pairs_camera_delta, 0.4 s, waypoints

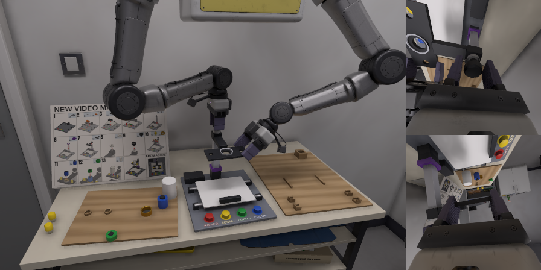R 137 51 846, -69 71 14, 23 39 -89, 63. L 52 -40 917, -1 91 41, -24 -40 88, 42. Base. Camera 584, 1 -91 -41

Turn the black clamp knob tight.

R: position x=+0 y=-1 z=+0 rotation rx=+0.3 ry=-0.2 rz=+0.3 grip=-7 | L: position x=+0 y=+0 z=+1 rotation rx=+0.6 ry=-42.7 rz=-19.6 | base forward=+0 left=+0 turn_left=+0.0
